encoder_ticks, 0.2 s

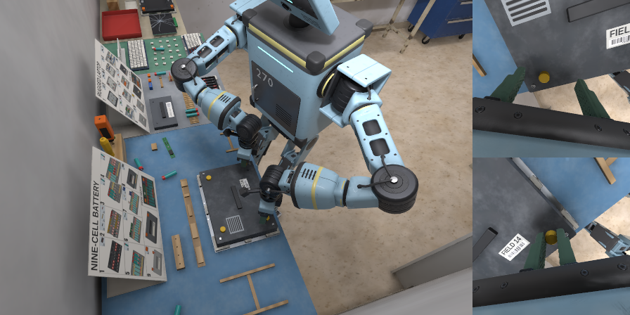R joints 87 -1 -103 104 -107 82 160, 273 78 96, 0 0 -100, -79 -61 0, 19. L joints 103 60 -120 122 76 -66 14, 351 289 100, 0 -1 -100, -77 -64 1, 80. Torso joints 504. Base. Camera 720 533 988, -39 -44 -81, -79 61 5
3039,2038,875,3231,832,2976,3867,19,3225,2733,685,3435,2911,1298,2207,80,504,0,0,2048

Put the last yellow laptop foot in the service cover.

3030,2002,876,3210,828,2976,3866,0,3225,2732,685,3435,2911,1299,2207,80,504,0,0,2048
